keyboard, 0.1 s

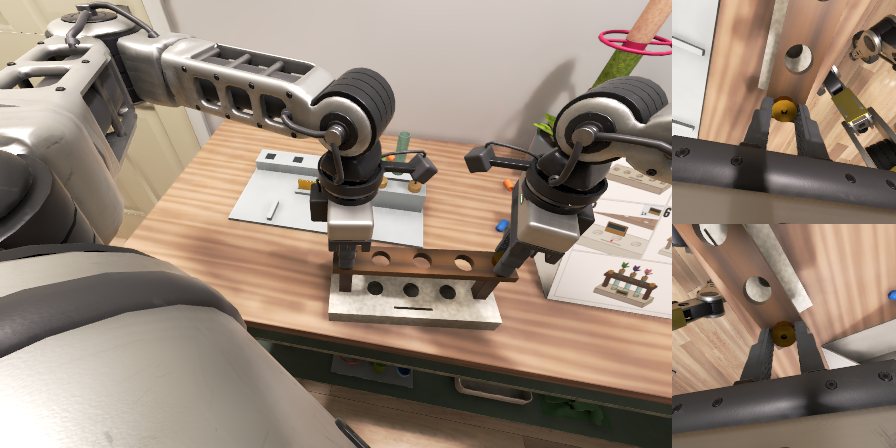R 236 346 238, 0 100 0, 39 0 92, 25. L 15 346 252, 0 100 0, -1 0 -100, 26. Base. Head 40 49. Camera 482, 0 75 66, 100 0 0

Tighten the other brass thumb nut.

R> e10 x5 L> e11 x6
